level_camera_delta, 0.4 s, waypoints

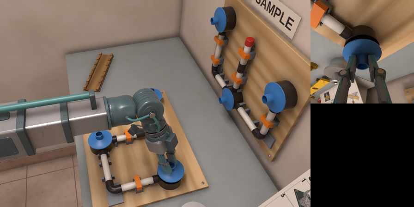R 51 714 436, 29 95 -16, 48 0 88, 23. Base. Camera 1662, 1 72 69, 100 -1 0

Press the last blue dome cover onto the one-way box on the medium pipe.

R499506501500500500490 B500500500
